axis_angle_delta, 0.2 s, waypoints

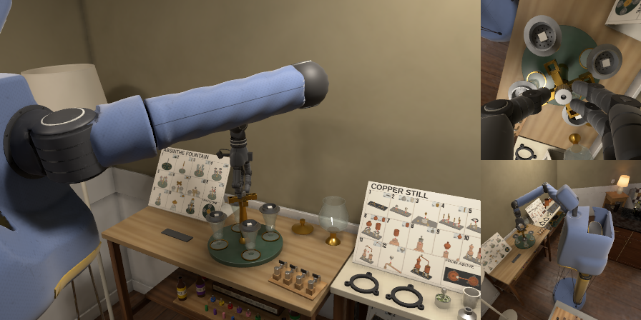R 754 -328 245, 0 0 -100, 99 10 0, 30, tips 0 -27 177, 15 26 178, -15 26 178. Base. Camera -540 -864 891, 87 36 -35, 36 -93 -6

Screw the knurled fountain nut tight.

position: 0.0 -0.2 0.0; rotation: 0.00 0.00 1.00 24.1; gripper: 3.0; thumb: 0.0 0.0 0.0; index: 0.0 0.0 0.0; middle: 0.0 0.0 0.0
base: 0.0 0.0 0.0
